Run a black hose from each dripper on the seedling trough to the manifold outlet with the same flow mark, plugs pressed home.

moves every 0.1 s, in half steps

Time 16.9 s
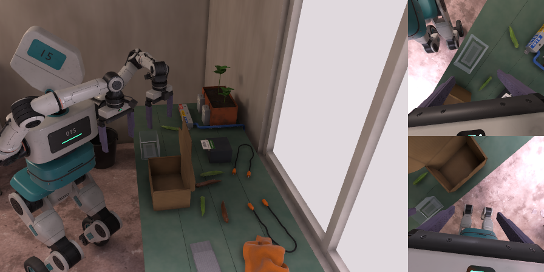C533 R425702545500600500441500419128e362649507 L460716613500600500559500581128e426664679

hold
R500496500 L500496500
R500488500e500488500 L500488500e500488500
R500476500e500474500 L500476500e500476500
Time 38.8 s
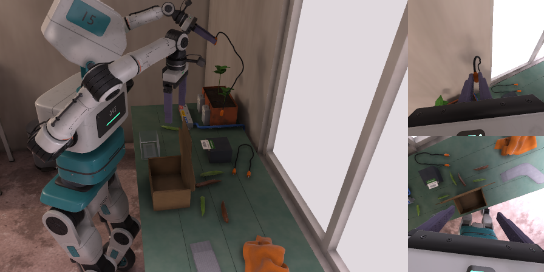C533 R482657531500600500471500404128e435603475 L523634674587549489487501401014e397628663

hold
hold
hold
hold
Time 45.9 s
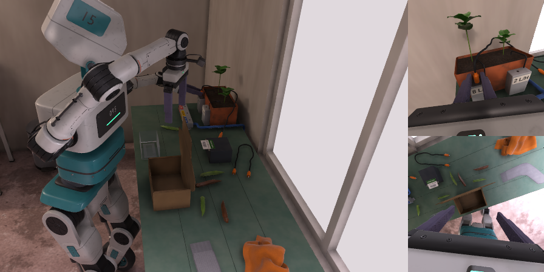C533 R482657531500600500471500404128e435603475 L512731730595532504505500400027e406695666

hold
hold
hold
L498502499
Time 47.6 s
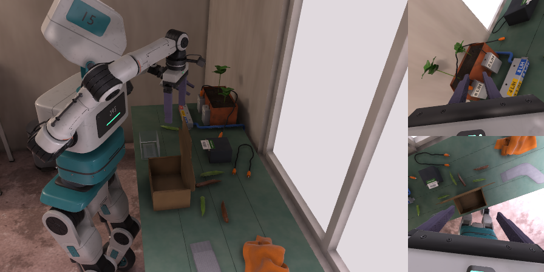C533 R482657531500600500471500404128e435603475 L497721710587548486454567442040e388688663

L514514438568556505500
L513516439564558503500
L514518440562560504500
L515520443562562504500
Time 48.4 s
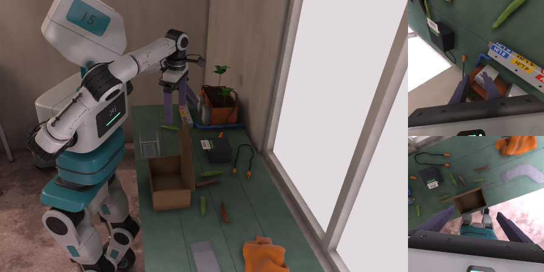C533 R482657531500600500471500404128e435603475 L503728685563573473456562565040e394683667

L512518448551570502500
L511518450548572502500
L512520451547572501500
L512520451547574501500
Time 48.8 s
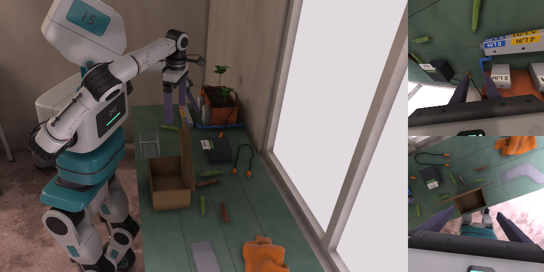C533 R482657531500600500471500404128e435603475 L505733673547584474501529596040e402678671

L515518450542576501500e546482513
L517516451538578503500e556484512
L523514453538578503500e562480511
L525516454537578505500
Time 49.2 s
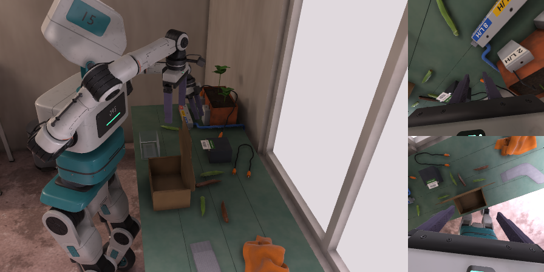C533 R482657531500600500471500404128e435603475 L509736663531593479557500582040e414673674

L531514456533580504500
L537512460530582505500
L547510464529582507500
L554506468528582508500
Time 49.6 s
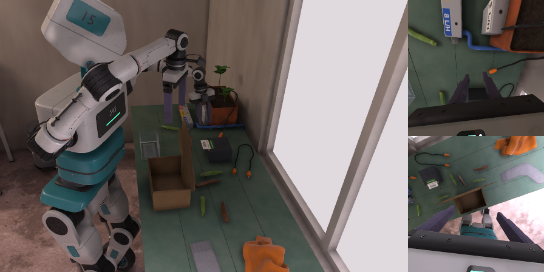C533 R482657531500600500471500404128e435603475 L518739653515598488594489532040e433666673

L561504475524580511500
L564506482521578511500
L560516488518570509500
L552526493515556507500
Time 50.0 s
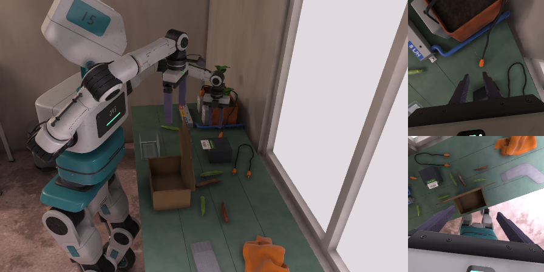C533 R482657531500600500471500404128e435603475 L531741649503600499596497473040e457661665

L533534500510536504500e547494471
L516536505504516500500e521496482
L504522505501504498500
hold
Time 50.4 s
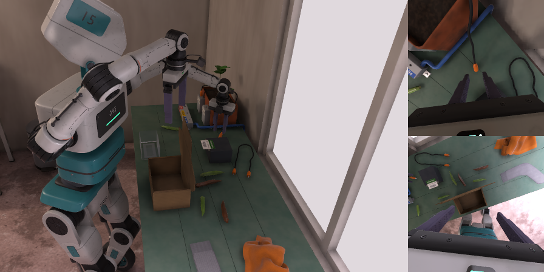C533 R482657531500600500471500404128e435604475 L536748649501600503590501457040e464660661

L500500500
hold
hold
L502510504
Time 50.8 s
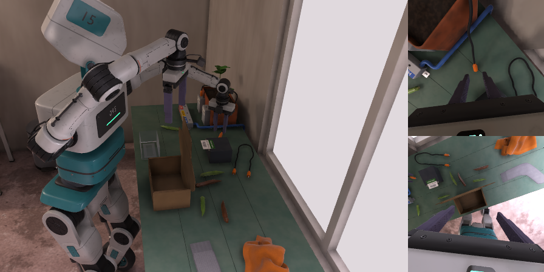C533 R482657531500600500471500404128e435603475 L536748650501600503590500457040e464660661

L505520508497500501500
L505528510496500502500
L507532512496500502500
L507530512
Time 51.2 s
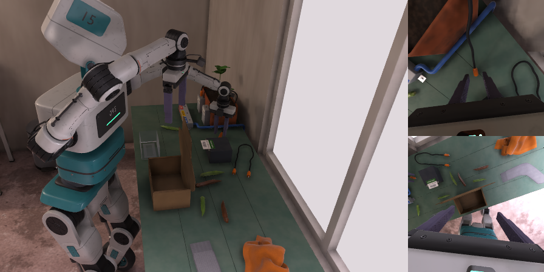C533 R482657531500600500471500404128e435603475 L537755652500600500590500457040e466662659

L505524510497498501500
L505518508
L504514505
L502508504
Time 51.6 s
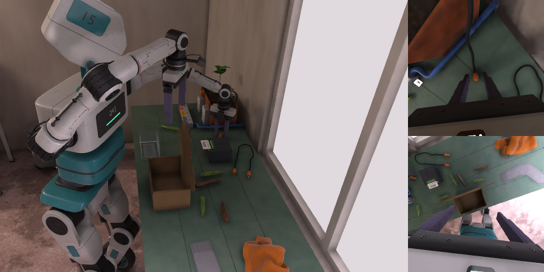C533 R482657531500600500471500404128e435603475 L538759653499600499591500458040e468663657

hold
hold
L500500500500500500460
hold
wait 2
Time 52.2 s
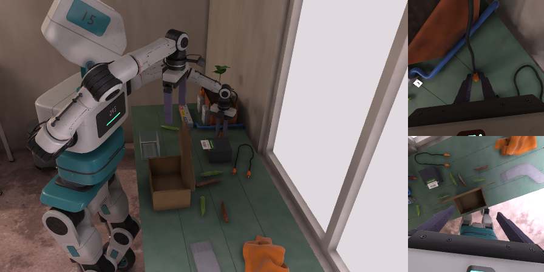C533 R482657531500600500471500404128e435603475 L538759654500600499591500458016e469664657

hold
hold
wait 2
L500478500504500498500
L497454501509500496500
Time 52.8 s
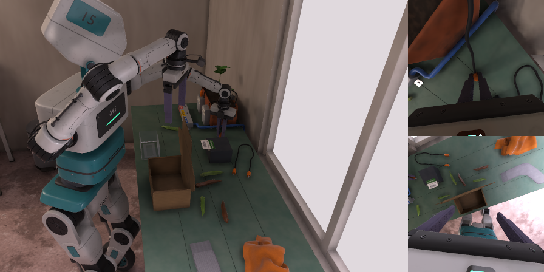C533 R483657531500600500471500404128e435603475 L538757654500600500591500458014e468663658

L486440500520498494500
L472440499534496488500
L460448496541494484500
L450456497547494482500
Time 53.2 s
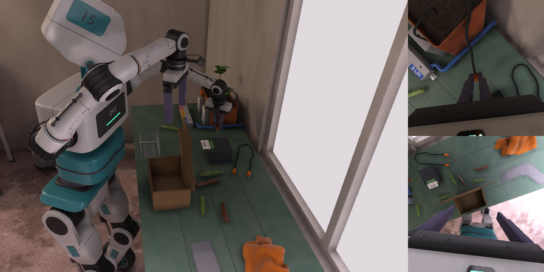C533 R482657531500600500471500404128e435603475 L532744653509597523592501460014e459660664

L446464513550494482500
L447472530550494482500
L450480549547494482500
L451484561548494481500
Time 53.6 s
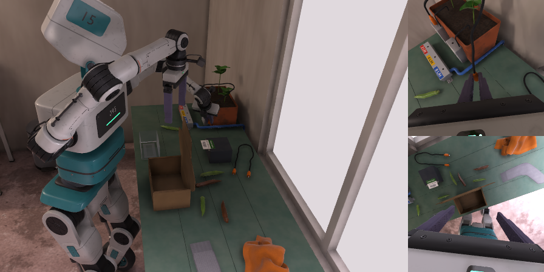C533 R482657531500600500471500404128e435603475 L521738659520580557594501465014e452662668

L446486570548494481500
L437488576544496483500
L427494577527496491500
L424502575
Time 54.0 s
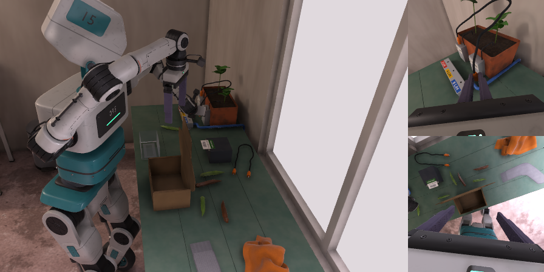C533 R483657531500600500471500404128e435603475 L507735675526557578595500468014e442665671

L436518563503500499500
L452534545
L475540524
L492538509e517494499
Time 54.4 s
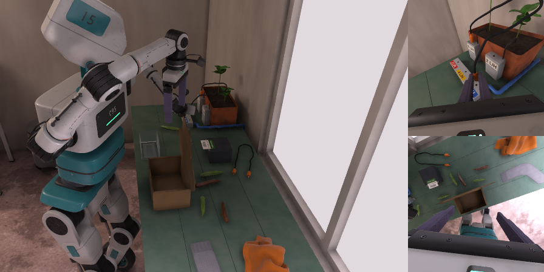C533 R482657531500600500471500404128e435603475 L496741686527555579595500468014e430664674

L499524502e523492498
hold
hold
hold
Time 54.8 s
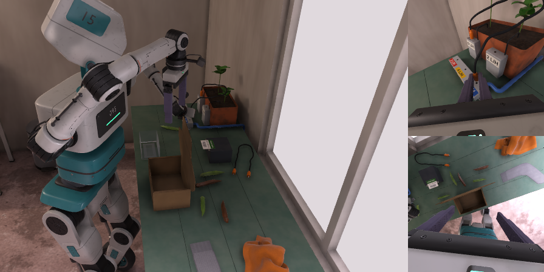C533 R482657531500600500471500404128e435603475 L496744686526556579595500468014e432663674

hold
hold
L497510501494500501500
L496518502492500502500
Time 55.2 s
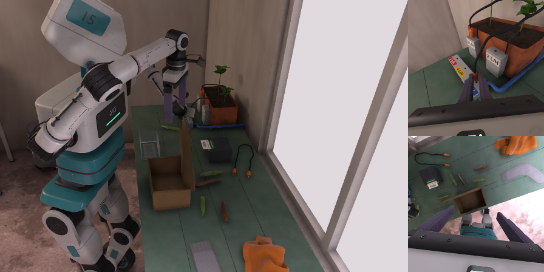C533 R482657531500600500471500404128e435603475 L496746686526558577595500468014e432663674

L496518502494500501500
L497516501
L498514499499500502500
L498512499498500503500
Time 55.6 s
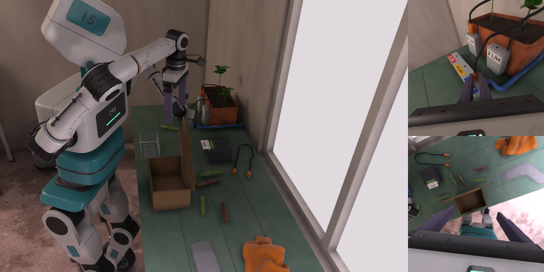C533 R482657531500600500471500404128e435603475 L495749687526559577595500468014e432663674

L498518499495500504500
L497524498493500503500
L496528500493500503500
L496532500492502505500
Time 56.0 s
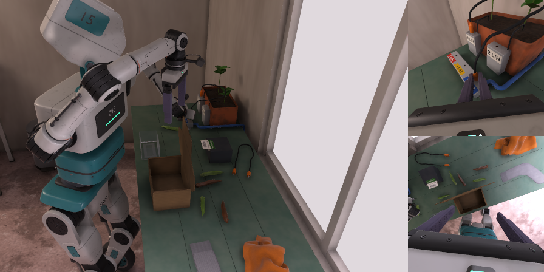C533 R482657531500600500471500404128e435603475 L495749687526559577595500469014e434663673

hold
hold
L494534498491500506500
L494534498491500506500
